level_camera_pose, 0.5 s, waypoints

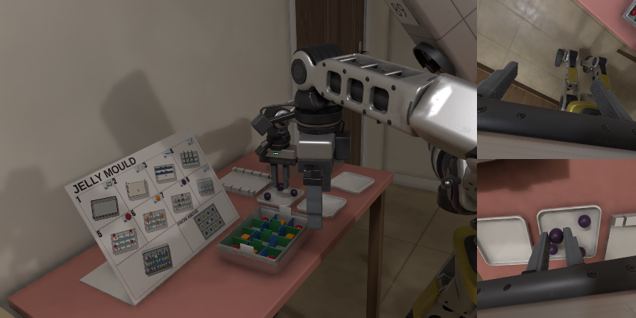R 79 578 1183, 0 100 -1, -89 0 45, 21. L 100 331 605, 0 100 0, 29 0 96, 110. Base. Camera 647, -3 38 92, 100 8 0
R520645546500600499411500545021 L525583401500600500529500596110 B500500500

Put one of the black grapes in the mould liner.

R507638522500600500414500550020
